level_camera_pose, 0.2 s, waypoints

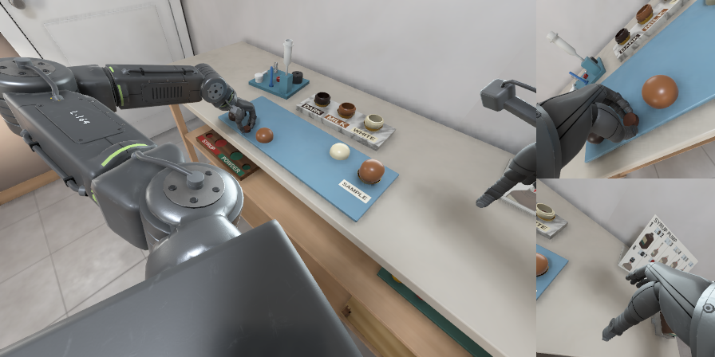R 333 238 182, 0 100 0, 88 0 47, 81, tips 13 -10 103, 18 89 104, 3 90 105, -11 90 102, -24 88 86. L -71 419 563, 0 100 0, -63 0 -78, 20, tips 13 -23 104, 20 -56 106, 5 -56 105, -8 -34 55, -18 -33 50. Base. Camera 444, 0 77 64, 100 0 0
R583559295500600500588500547081t500500500i500500500m500500500r500500500l500500500 L482605391500600500437500422020t500500500i500500500m500500500r500500500l500500500 B500500500

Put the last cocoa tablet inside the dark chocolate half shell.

L482604391500600500437500422005t500496499i499503499m500500499r500500498l500500499
